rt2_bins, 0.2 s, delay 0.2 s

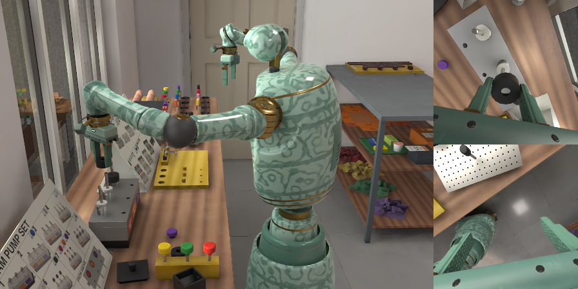R 404 -428 253, 0 0 -100, 0 -100 0, 110. L 527 469 205, 0 0 -100, 94 -35 0, 41. Base. Camera -251 1640 807, 30 -88 -37, -95 -33 0

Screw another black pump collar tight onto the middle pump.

0 128 128 128 128 128 128 0 128 128 128 127 128 200 182 128 128 128
